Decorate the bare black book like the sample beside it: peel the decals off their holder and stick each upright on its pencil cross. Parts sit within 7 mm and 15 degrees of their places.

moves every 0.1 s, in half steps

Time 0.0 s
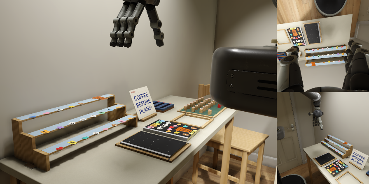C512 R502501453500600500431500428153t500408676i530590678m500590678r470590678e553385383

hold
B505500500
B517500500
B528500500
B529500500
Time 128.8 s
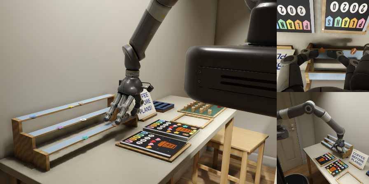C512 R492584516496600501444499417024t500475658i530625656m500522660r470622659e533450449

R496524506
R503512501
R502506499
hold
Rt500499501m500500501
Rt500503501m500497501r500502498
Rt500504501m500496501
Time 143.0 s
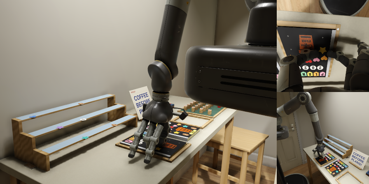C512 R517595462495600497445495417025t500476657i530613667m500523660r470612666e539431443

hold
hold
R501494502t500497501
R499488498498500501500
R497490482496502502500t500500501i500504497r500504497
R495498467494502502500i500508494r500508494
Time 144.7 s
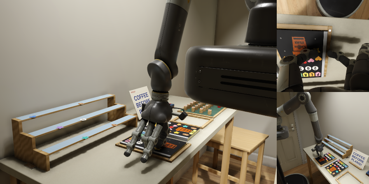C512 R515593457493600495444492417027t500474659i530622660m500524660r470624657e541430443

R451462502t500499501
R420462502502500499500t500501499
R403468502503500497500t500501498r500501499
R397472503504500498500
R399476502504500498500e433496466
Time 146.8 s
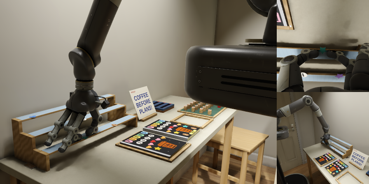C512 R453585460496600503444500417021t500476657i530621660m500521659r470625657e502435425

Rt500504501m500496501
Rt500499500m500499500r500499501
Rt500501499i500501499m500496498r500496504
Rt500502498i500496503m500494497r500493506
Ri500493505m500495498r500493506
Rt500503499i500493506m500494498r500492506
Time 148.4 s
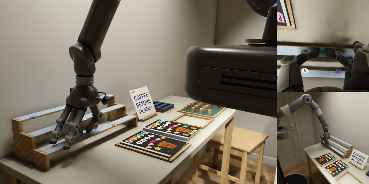C512 R454582459496600503444500417020t500476658i530602673m500519660r470603673e503432424

R500500500i500496502r500495502
Ri500495502
R503498501
R518490506m500496499r500498501
R540482511t500503499i500502499r500501499
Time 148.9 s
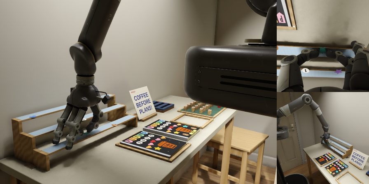C512 R455581460496600503444500417020t500476658i530597675m500520660r470597675e504431424

R568486521i500505498r500504498
R591494529498498501500t500502499i500507496m500496498r500507496
R600502531496498500500i500507496m500497498r500508496
R602506530i500507496r500507496
R600510529i500506497r500506497
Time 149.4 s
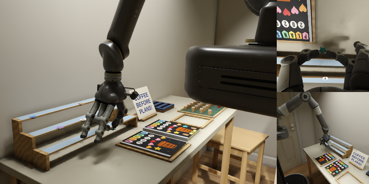C512 R479579467496600501445498416020t500477658i530605671m500520660r470605671e520426432

R600512529498498501500i500505497m500497499r500505497
R600514531i500504498
R602518530497498499500i500503498r500503498
R598520530497498499500
R598522530e564514527
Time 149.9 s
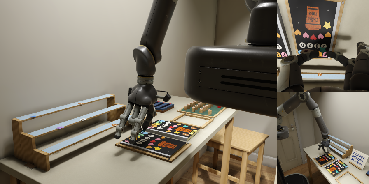C512 R507584475495600499447497415020t500477658i530611668m500520660r470611668e539427441

R595524529498500501500i500501499r500502499e563518525
R590528527498498501500e560524524
R575532522497498499500i500501499
R555532518
R528530510
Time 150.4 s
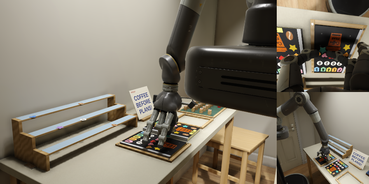C512 R529592481495600497448495415020t500477658i530612667m500520660r470613667e554434447

R510524502500500500500
R503514501
R500504500
hold
hold
Rt500501500m500498499
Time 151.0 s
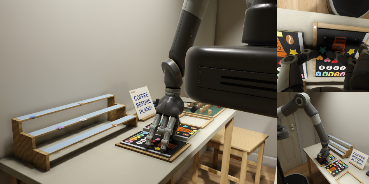C512 R531595482495600497448495415020t500477657i530612666m500520660r470613667e555436448

Rm500499500
Rt500499500m500501500
Rt500498500m500502500
Rt500497500m500503500
Rt500497500m500503500
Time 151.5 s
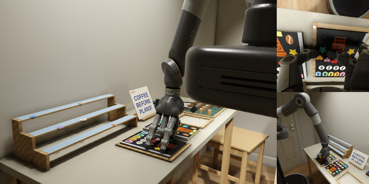C512 R531595482495600497448495415024t500475657i530612666m500522660r470613667e555436448

hold
Rt500498500
hold
R500492500
R499486498t500501500
R498490481496504502500i500504497r500504497
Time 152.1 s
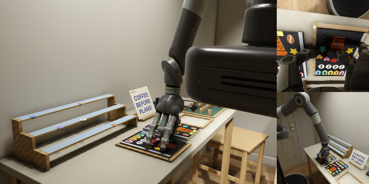C512 R531594481495600496448494415027t500474657i530612666m500523661r470613667e555435448

R497498467495510504500i500508494r500508494
R497508477497508503500t500500501i500509493r500509493
R499514492i500508494r500507494
R500514500i500505496r500504496
R500510500r500503497
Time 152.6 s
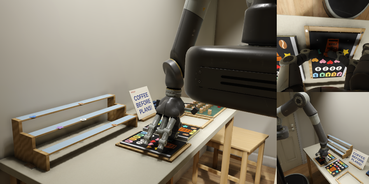C512 R530595477493600495444492417025t500475656i530623658m500523661r470622659e556435448

Ri500501499
hold
hold
R494488501i500501499m500499499
R482468503t500502500i500498502m500492496r500498502
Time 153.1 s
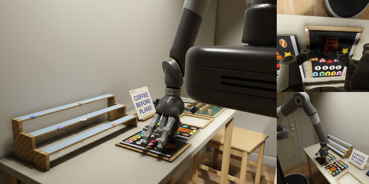C512 R529593477493600495444492417026t500475658i530624657m500523660r470624657e556435448

R455454511500500500500t500509496i500494505m500483492r500493506
R429450517t500515492i500493506m500476487
R414450522502500499500t500501500i500502498m500501501r500502498
R411452521t500497504m500511507r500506495
R412454523502500499500t500494505r500506495
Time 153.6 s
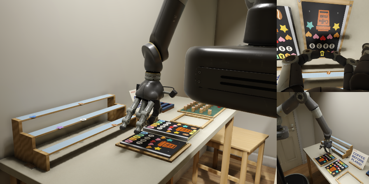C512 R508580483493600496444493417012t500480656i530623658m500515658r470624658e546428443

R412458523504498498500i500503498
R409460521
R407460522502500499500
R408462524504502498500
R408464524
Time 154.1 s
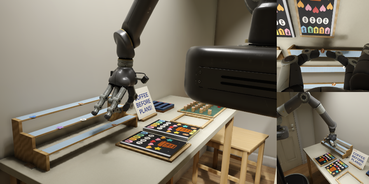C512 R483569489495600499444496417019t500478658i530625657m500520660r470625657e532427439

R407466522503500501500
R407468522504500500500
R407470522
R405474523
R406484525503500501500
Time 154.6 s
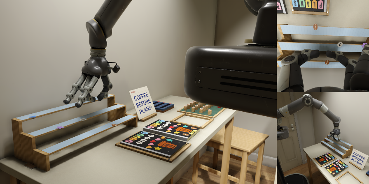C512 R457560496495600501444498417019t500478658i530625657m500520660r470625657e518435437

R412492523504498500500
R431510517
R451526512
R477530508503502501500
R493524503
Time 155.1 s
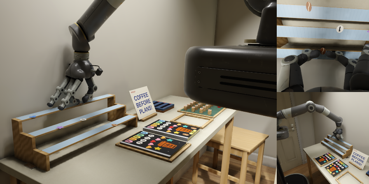C512 R443565500496600502444500417019t500478658i530625657m500520660r470625657e507449436

R500512500
hold
hold
Rt500505500m500495500
hold
Rt500505500
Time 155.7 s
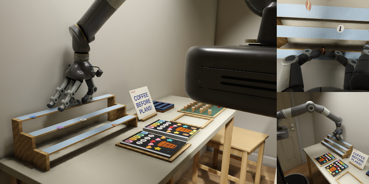C512 R443565500495600503444500417013t500481657i530625657m500517660r470625657e507450436

Rt500501500m500499500
Rt500501499i500497503m500496498r500497503
Rt500502498i500492507m500495497r500492507
Ri500492507
Rt500503499i500491507m500494498r500491507
Ri500491507r500490507
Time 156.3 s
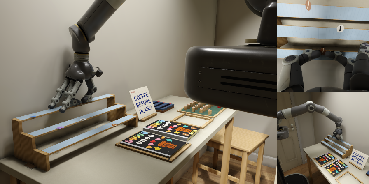C512 R442565500495600503444500417012t500481657i530617664m500516659r470619662e507450436

R502500499
R502498499t500504498i500493505
R503498501i500496503r500492505
R503496501t500505498m500494497r500492505
R501492502r500492505
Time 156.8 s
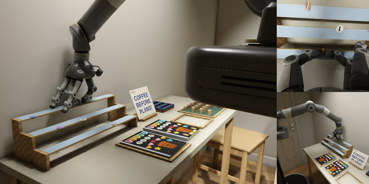C512 R443564500495600503444499417012t500481658i530608670m500516660r470612667e508449436

R500488500r500492505
R500484500r500492505
R500486500r500492505
Rr500492504
hold
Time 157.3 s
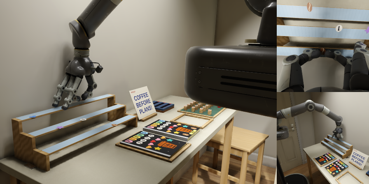C512 R443561500495600503444500417012t500481658i530608671m500516660r470600674e508447436

R500500500
Rr500497501
R507492495t500504498m500495498
R519480490t500503498i500502499m500496498r500501499
R543480479i500503498r500505498
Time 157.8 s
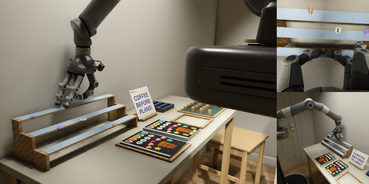C512 R446559498495600503444500417012t500481658i530608670m500516660r470596675e509443435

R572496465497500499500i500505497m500497498r500508496e535434491
R588512456t500502499i500505496r500508496
R590520455i500504497r500507496
R588526456i500505496m500497499r500506496
R588530456497500499500r500506497
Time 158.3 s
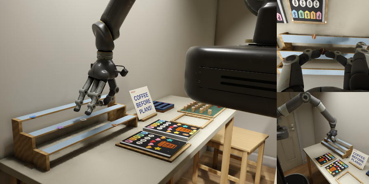C512 R469564486495600502444499417012t500482658i530611668m500516660r470606670e521427433

R588534456496500500500i500506496r500505497
R587536459
R587536459i500505496r500502499
R586536457497498499500
R584538458i500501499r500501499
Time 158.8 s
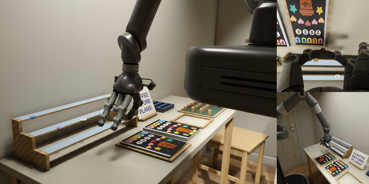C512 R493574474495600500444497417012t500482658i530617664m500516660r470612667e531421434

R585540459497500499500i500499501
R584542458i500498501r500501499
R582542458496500502500i500499501
R580544459i500501499
R579544462i500499500
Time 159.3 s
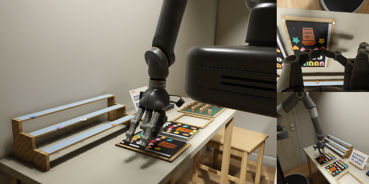C512 R516586462494600498444495417012t500482658i530616664m500516660r470613666e541423439

R569542464497500499500i500501499
R555536470
R538532482
R520526491
R506518498
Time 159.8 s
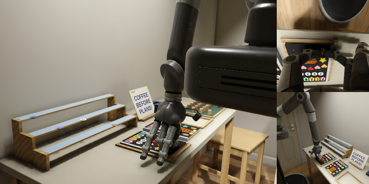C512 R527595456495600497444495417012t500482658i530614666m500516660r470613666e545429443

hold
R500500500
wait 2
Rt500501500i500502498m500498499
Rt500500499i500501500m500499500
Rt500498500m500502500
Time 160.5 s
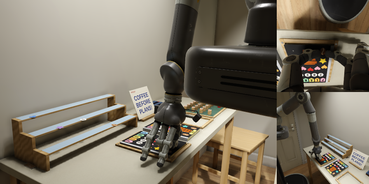C512 R527595456495600497444495417012t500482657i530613667m500516661r470613666e545429443

Rt500497500m500503500
Ri500501499m500504500r500501499
Ri500503498r500503498
Rt500498500
Ri500501500
R500496500i500501500
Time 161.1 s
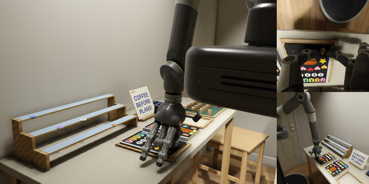C512 R527595456495600497444495417019t500479657i530617664m500520661r470616664e545429443

R500490500i500503498r500503498
R499488492498500501500i500506495r500506495
R492494477494500502500i500507494r500507495
R492504477495500504500r500505495
R495512489i500503497r500504497
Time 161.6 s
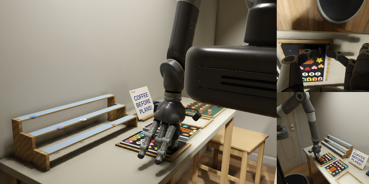C512 R526594453493600495444492417019t500478657i530622660m500520661r470622659e547428443

R499514498
R500510500i500504496
R499508498m500499499
Rt500499502
Rt500499503i500505496
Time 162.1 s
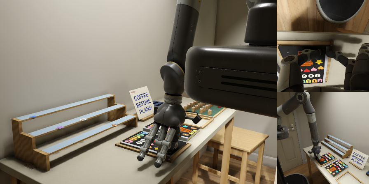C512 R526596453493600495444492417018t500479656i530621660m500520660r470624658e546430444

Ri500503497r500501499
Rt500498504i500503497
R496496500
R490480507t500497504
R471470523500500500500
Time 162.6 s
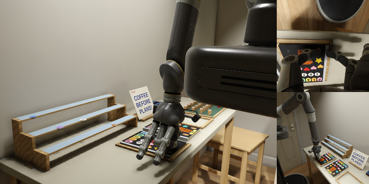C512 R525594453493600495444492417019t500478659i530625657m500520660r470623658e546428443

R447466544502500499500t500500499r500502498
R429468557502500499500e466490486
R422472562504500498500e460498489
R420476562504500498500e463506494
R423476564504500498500
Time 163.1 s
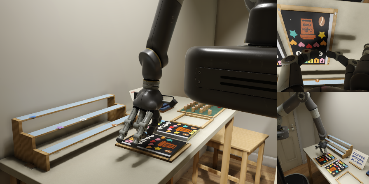C512 R507585469494600497444495417019t500478658i530625657m500520660r470623659e539426440

R421478564504500500500
R420482562504500500500
R423488564504500498500
R425492563504500498500
R432502555504500500500
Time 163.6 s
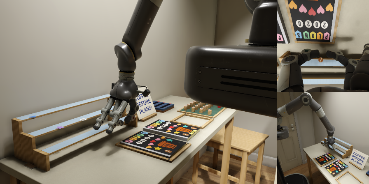C512 R485581487495600500444497417019t500478658i530625657m500520660r470623659e528434441

R448512542504500500500
R468520527504500500500
R486524513
R498520501
R502508499
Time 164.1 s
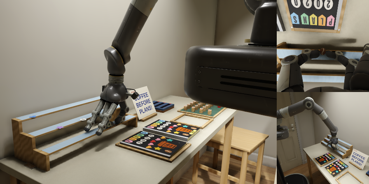C512 R477585494496600502444500417018t500478657i530625657m500520660r470623659e523442442

hold
Rm500500501
R501506497500500500500
Rm500501501
hold
Rt500504501m500496501r500502498
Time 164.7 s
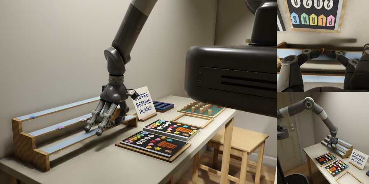C512 R477585493496600503444500417018t500478657i530625657m500519659r470623659e523442442

hold
hold
Rt500504500m500497500
R502506499t500500499i500499501m500498499r500502498
Rt500501499i500493506m500495498r500499501
Rt500502498m500494497r500494505
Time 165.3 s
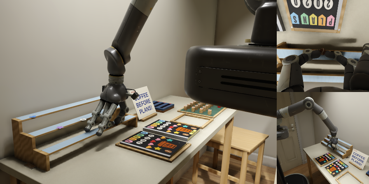C512 R477585493496600503444500417012t500481657i530622660m500516659r470620661e523442442

Ri500492506r500492507
Rt500503499i500492506m500494498r500491507
Ri500492506r500491507
R502504499i500492505r500491506
R502502499i500492505r500492506
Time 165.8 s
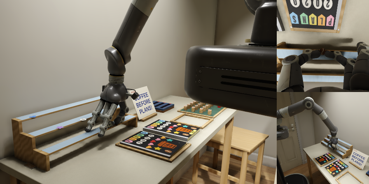C512 R477585493495600502444499417012t500481657i530610668m500515660r470616665e524442443

R503500501t500504498i500492505m500494497r500492506
R503498501i500492505
R503494501i500492505
R503492501i500493504
R503490501
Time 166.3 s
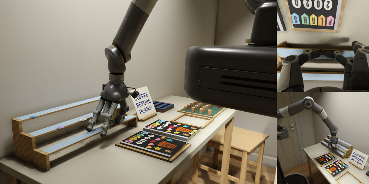C512 R477584493495600502444499417012t500481658i530599675m500515660r470610669e524441442

R500486500
R500486500
hold
hold
hold
hold
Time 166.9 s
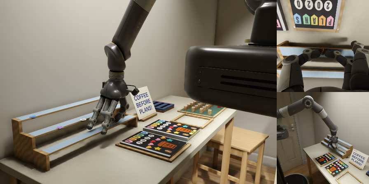C512 R477582493496600503444500417012t500481658i530597676m500515660r470608670e524439441

R517490495t500503499m500495498
R538482488i500501499m500496498r500501499
R565486483498500501500i500503498r500502498
R586498476t500502499i500506497m500497499r500504497
R596508474497500499500i500507496r500502498
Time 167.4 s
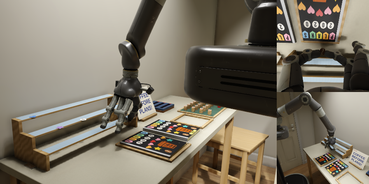C512 R493580489495600502444499417012t500481658i530601673m500515660r470610668e532432441

R597512474497500499500i500507496r500499500
R597516474496500502500i500506496r500499500
R597518474i500505497
R597522474497500499500i500504497r500501499
R595524472497500499500i500504498r500502499
